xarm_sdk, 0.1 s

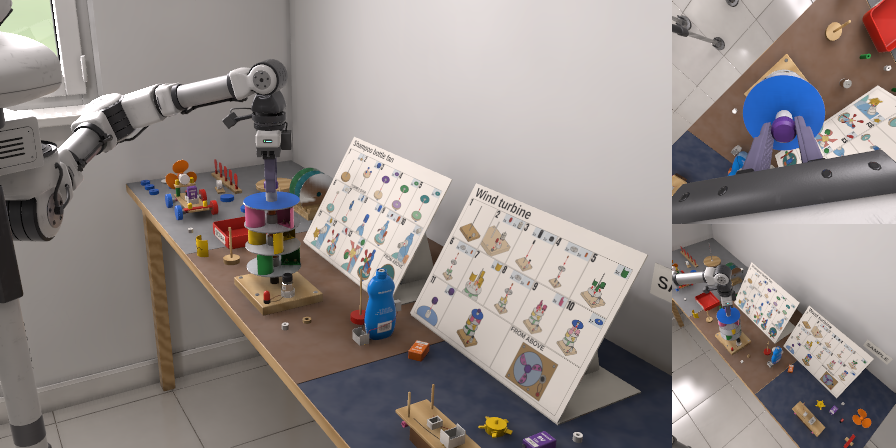R 717 -111 249, 0 0 -100, 75 66 0, 29. Base. Camera -276 -1149 698, 71 61 -35, 65 -76 0
arm.set_servo_cartesian([716.7, -110.8, 249.2, 179.9, -0.2, 131.3])
arm.set_gripper_position(223)
base.move(0.0, 0.0, 0.0)

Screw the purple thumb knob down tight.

arm.set_servo_cartesian([716.1, -111.7, 249.2, 179.9, -0.2, 131.0])
arm.set_gripper_position(324)
base.move(-0.1, 0.0, 0.0)
